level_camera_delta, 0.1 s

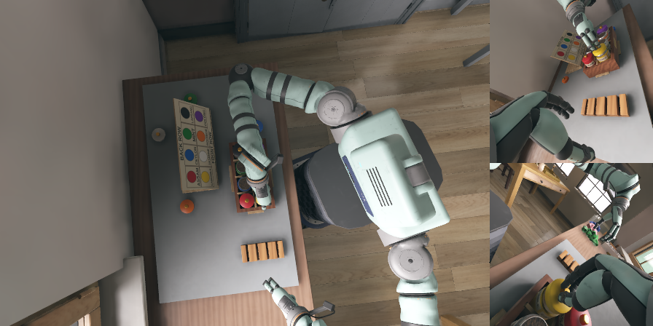R 62 982 23, 5 100 -5, 18 -6 -98, 5, tips 13 29 105, 19 45 105, 4 48 105. L 103 940 -252, 0 100 0, 79 0 -61, 59, tips 13 -3 105, 18 -75 105, 3 -75 105. Base. Camera 1105, 0 99 14, 100 0 0

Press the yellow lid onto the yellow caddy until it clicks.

R500507500500500500495t502511497i499492496m500496498 L500500500500500500499t500499500m500500500 B500500500
